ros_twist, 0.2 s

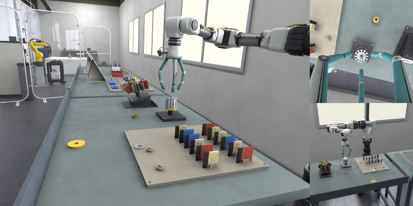R 517 -417 990, 0 0 -100, -15 -99 0, 69, tips 0 -41 200, 35 21 199, -35 21 199. Base. Camera 809 557 1179, -20 -95 -25, -98 20 4

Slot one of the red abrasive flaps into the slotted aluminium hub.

twist: {linear: {x: -0.030, y: 0.079, z: 0.025}, angular: {x: 0.00, y: 0.01, z: 0.09}}
gripper: {position: 0.062}
thumb: {thumb_x: 0.000, thumb_y: 0.030, thumb_z: 0.000}
index: {index_x: -0.021, index_y: -0.015, index_z: 0.000}
middle: {middle_x: 0.022, middle_y: -0.016, middle_z: 0.000}
cmd_vel: {linear: {x: 0.000, y: 0.000}, angular: {z: 0.00}}
